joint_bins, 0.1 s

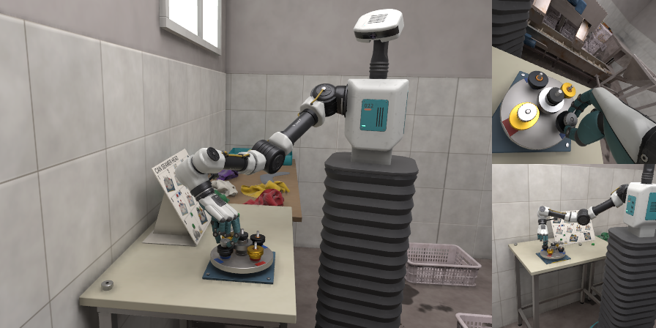R joints 45 27 54 57 -105 -91, 520 -365 948, 0 1 -100, 10 100 1, 24, tips 16 27 125, 24 67 125, 7 65 125, -10 40 65, -21 39 58. Torso joints 451. Base. Camera 1445 44 1379, -92 -35 -20, -36 93 2

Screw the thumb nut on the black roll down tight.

113 133 150 132 144 160 21 128 128 128 128 127 128 128 128 128 128 128 127 128 128 127 128 128 128 128
